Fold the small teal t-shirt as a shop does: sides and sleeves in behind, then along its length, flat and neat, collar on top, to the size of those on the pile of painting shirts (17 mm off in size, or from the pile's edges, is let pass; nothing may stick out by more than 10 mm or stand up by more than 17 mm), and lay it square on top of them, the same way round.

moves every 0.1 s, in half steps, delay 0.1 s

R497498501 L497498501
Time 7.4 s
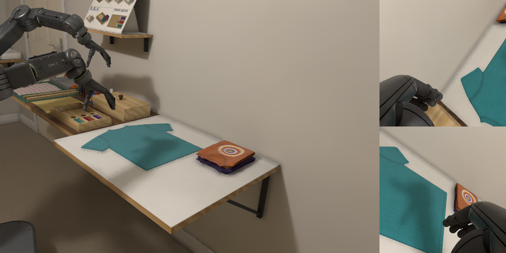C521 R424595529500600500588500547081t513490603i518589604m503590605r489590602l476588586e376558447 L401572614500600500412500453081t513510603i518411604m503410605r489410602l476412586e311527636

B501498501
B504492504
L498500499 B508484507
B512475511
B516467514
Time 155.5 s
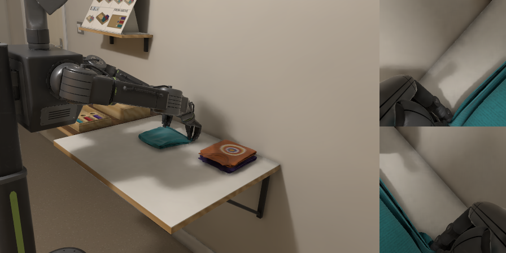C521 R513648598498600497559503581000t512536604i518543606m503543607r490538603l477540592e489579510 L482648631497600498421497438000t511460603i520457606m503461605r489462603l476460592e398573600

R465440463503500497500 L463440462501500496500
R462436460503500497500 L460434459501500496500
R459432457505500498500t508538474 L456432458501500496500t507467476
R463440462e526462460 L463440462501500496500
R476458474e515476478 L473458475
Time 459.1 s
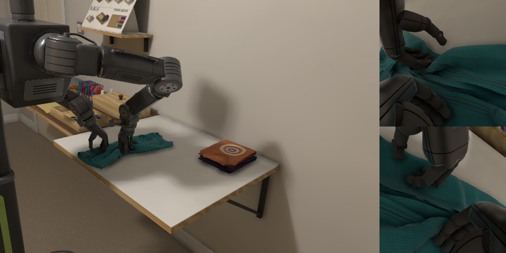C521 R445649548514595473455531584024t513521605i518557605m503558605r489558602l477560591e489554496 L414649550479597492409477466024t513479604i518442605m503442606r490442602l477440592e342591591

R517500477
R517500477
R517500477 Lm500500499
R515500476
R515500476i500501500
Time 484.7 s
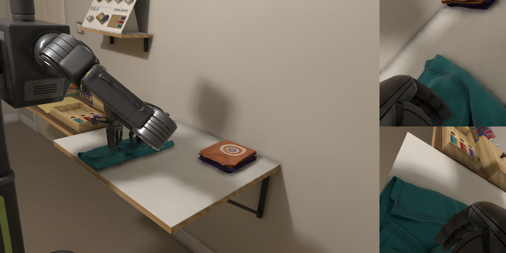C521 R435635529503600492468509594026t513520604i518559605m503559605r489559602l476561591e485582450 L455644562496600496423494436024t513479604i517443605m503443605r490442602l477440592e379578592

hold
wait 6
R494502500
R490504498 L496500499
R485508499 L496502499
R484512498 L496504499503500499500
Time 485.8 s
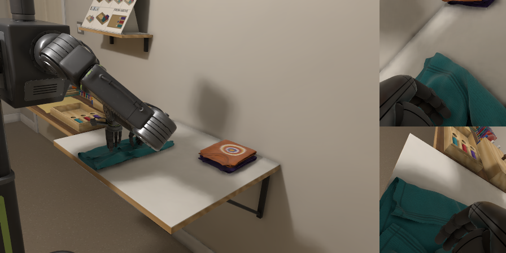C521 R434636529503600492467509594026t513520604i518559605m503559605r489559602l476561591e484582450 L455645562496600496424494436024t513479604i517443605m503443605r490442602l477440592e378579591

R481514499 L496506499
R479516499 L496506499
R479518499 L495508496501500498500
R480522497 L495508496
R480524497 L495508496501500498500
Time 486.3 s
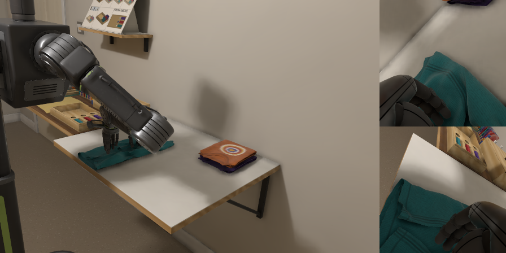C521 R431638529503600492467509594026t513520604i518559605m503559605r489559602l476561591e482585451 L454646562496600497424495435024t513479604i517443605m503443605r490442602l477440592e378579591

R482524497 L496508499501500496500
R484526498 L496508499
R485526499 L496508499503500497500e503498499
R487526500 L498506499e504498500
R489526500 L498506499
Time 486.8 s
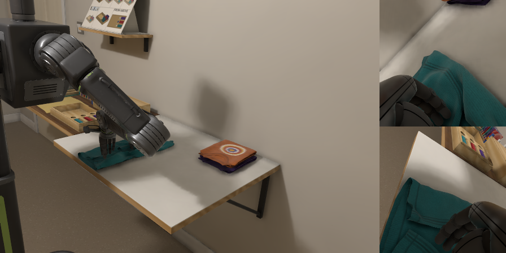C521 R428643528503600492467509594026t513520604i518559605m503559605r489559602l476561591e480588451 L454648561498600498424497435024t513479604i517443605m503443605r490442602l477440592e378580590

R494526500 L498506499503500499500
R496522500 L498506499
R498520499 L498504499501500496500
R498516499 L498504499
hold
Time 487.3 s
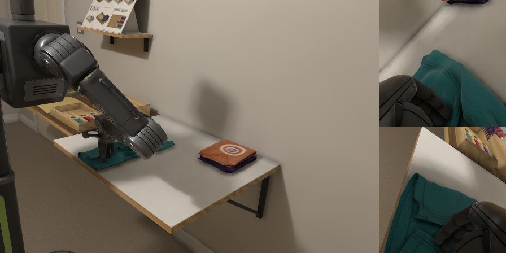C521 R427648528502600492467509594026t513520604i518559605m503559605r489559602l476561591e478590451 L454649562499600500424499435024t513479604i517443605m503443605r490442602l477440592e378581590

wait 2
Lm500499500
Rm500499500
hold
Li500499500
Rt500503500i500497500m500497500r500497500l500496500 Lt500497500i500503500m500503500r500504500l500503500
Rt500505500i500495500m500495500r500495500l500494500 Lt500496500i500505500m500505500r500505500l500505500
R497500501m500495500r500495500 Lt500496500r500505500l500505500
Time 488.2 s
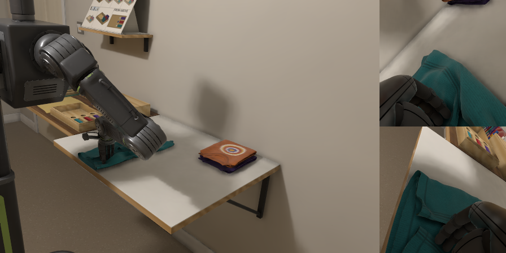C521 R427650528503600492467509594025t513520604i518558605m503558605r489558602l476560592e478591451 L454649562500600500424500435023t513479604i517443605m503443605r490443602l477441592e378581590

Rt500504500i500495500m500495500r500495500l501495500 Lt500496500i500505500m500505500r500506500l500505500
Rt500504500i500495500m500495500r500495500l501495500 Lt500496500i500505500m500505500r500506500l500505500
Rt500504500i500495500m500495500r500495500l500495500 Lt500496500i500506500m500505500r500506500l500505500
Rt500505500i500495500m500494500r500495500l500495500 Lt500496500i500506500m500505500r500506500l500506500
Rt500505500i500494500m500494500r500495500l500495500 Lt500496500i500506500m500505500r500506500l500506500
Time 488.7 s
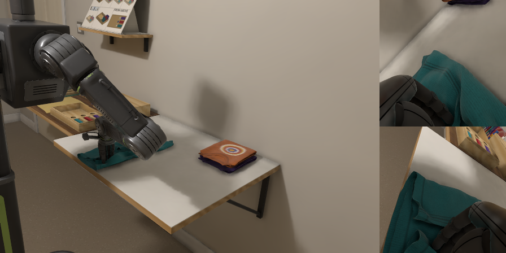C521 R427650529503600492467509594011t513527605i518550605m503550606r489550602l477551592e478591451 L454649562500600500424500435009t513472604i518451606m503451605r490452603l477449592e378581590

Rt500505500i500494500m500494500r500495500l500495500 Lt500496500i500506499m500505500r500506500l500506500
Rt500506499i500493499m500494499r500494500l500495500 Lt500496500i500507498m500505500r500506499l500506500
Rt500506499i500493498m500494499r500494500l500495500 Lt500495500m500505500l500505500
Rt500507499i500493498m500494499r500494500l500495500 Lt500494500m500506500
Rt501511496i499494498m500497498 Lt500492500i500504499r500501500
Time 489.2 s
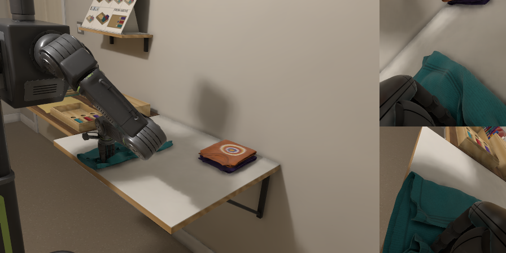C521 R427650529503600492467509594000t513530605i518544606m503542606r489542603l476543592e478591451 L454649562500600500424500435000t513469605i518457605m503457606r489461602l476459592e378581590

Rt503527487i498485493m501492495 Lt501486495i499506498m501505497
Rt506540476i497477488m502488493 Lt504470485i498515493m501510494
Rt507542473i497475486m502487492 Lt506455473i496524486m502515491
Lt507454471i496525485
hold
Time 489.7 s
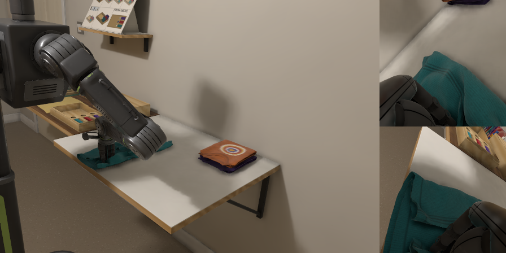C521 R427650529503600492467509594000t512533605i518543606m503542606r489538603l476540592e478591451 L454649562500600500424500435000t512467606i518458605m506458607r489462602l477460592e378581590

R497500501m502486492
R497500503 Li496525486
hold
R497500503
R497500503
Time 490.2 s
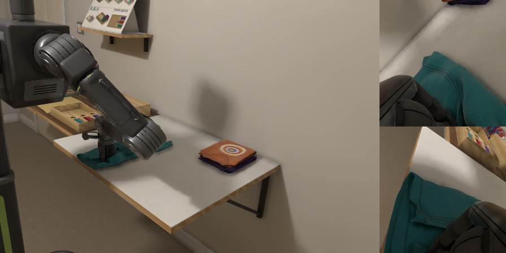C521 R427650529503600492467509594000t512535604i518542606m502542606r489538603l476540592e478591452 L454649561500600500424500435000t512465605i518458605m502459607r489462602l477460592e378581590

R497500503
R497500503
hold
hold
hold
hold
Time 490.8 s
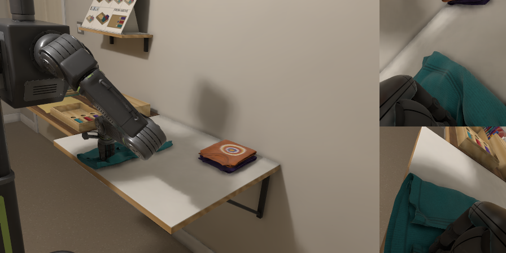C521 R426649529503600492467509594000t512535604i518542606m502542606r489538603l476540592e478591452 L454649561500600500424500435000t512465605i518458605m502459607r489462602l477460592e378581590

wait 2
R498496499502500501500 L497496501
R498492499504498501500 L496492500
R499488497507496503500 L495488502499500502500
R499484497511494504500 L493484502
R499482497513494505500 L492480503499500504500
R497482497515492506500 L492480503497500503500
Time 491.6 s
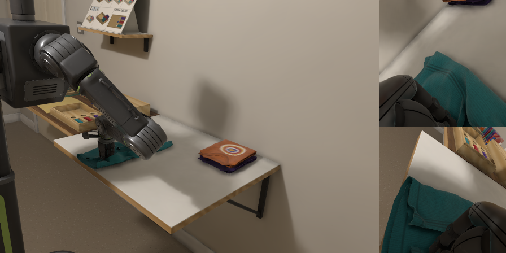C521 R427648529501600496465504594000t512536604i518542606m502542606r489538603l476540592e478590451 L453648562499600499424499436000t512465605i518458605m502459607r489462602l477460592e378580590

R497482497515492506500 L492480505497500503500
R496484499515492506500 L492482505497500503500
R496486499513494505500 L492484505497500503500
R496490499511494504500 L492488503497500503500
L493492502
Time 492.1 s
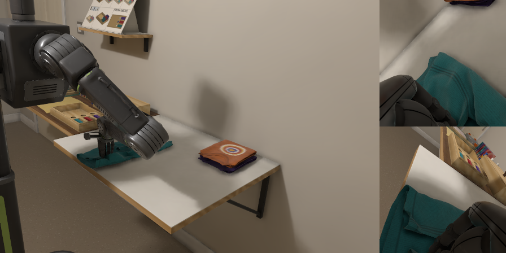C521 R426645529497600505460494592000t512536604i518542605m502542606r489538603l476540592e480588447 L452644563497600497424496436000t512465605i518458605m502459607r489462602l477460592e376578592

L496496500499500502500
hold
R498498499
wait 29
R498498499504500501500 L497496503500502500500
R499498497506498502500 L494494504499504502500
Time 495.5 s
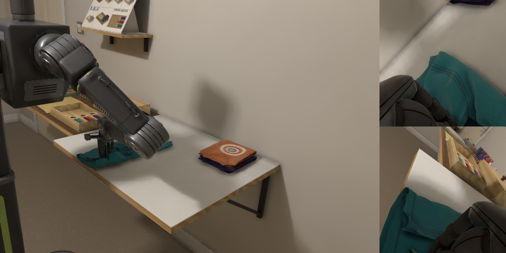C521 R426644529497600508459492591000t512536604i518542605m502543606r489538603l476540592e480587446 L452644563496600497424495436000t511465605i518458606m502458607r489462602l477460592e376578593

R500498496507496503500 L493494506
R500496496509494504500 L493492506497506501500
R498496495511494504500 L493492508497506501500
R498496495514494508500 L492490510497508503500
R498496493514494508500 L491492514497508503500
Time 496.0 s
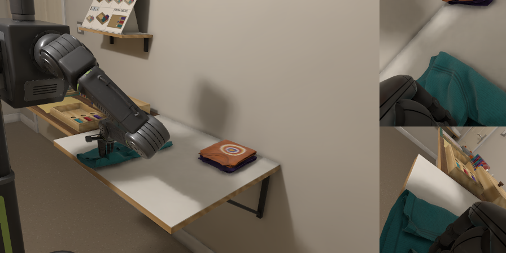C521 R426644529494599513457486589000t512536604i518542605m502543606r489538603l476540592e480586444 L451643564495600496422493438000t511465605i518458606m502458607r489462602l477460592e375577594

R498496493516494508500 L491492514499508504500
R498496493516492508500 L491494514499508504500
R498498495516492508500 L489494513499510502500
R498498495514494508500 L489496513499510502500e489484513
R497500497514494508500 L489496513497510501500e489484513
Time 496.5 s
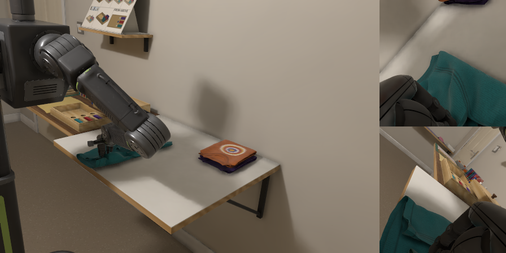C521 R426643528488597523454474585000t512536604i518542605m502543606r489538603l476540592e481583440 L449642567492600495418491443000t511465605i518458606m502458607r489462602l477460592e373574596

R495500496514494508500 L489498513497508501500e491484512
R495500496512494507500 L491498512499508502500e490490509
R497500497511496506500 L492500510500506500500e491494507
R496500499509496505500 L493500508500506500500
hold
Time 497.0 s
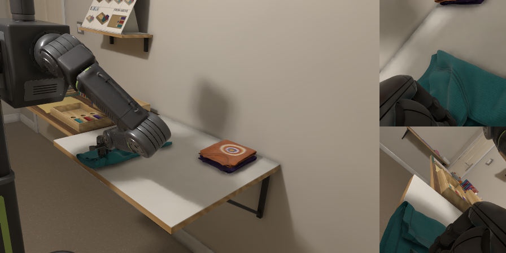C521 R425643528482594530452465581000t512536604i518542605m502543607r489538603l476540592e481582438 L448641569491599495415490448000t511465605i518458606m502458607r489462602l477460592e371572599

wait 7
L498498499
hold
hold
R496500500496500499500 L498500499
R496500500491500495500 L498502499
R497502501485500490500 L498504499
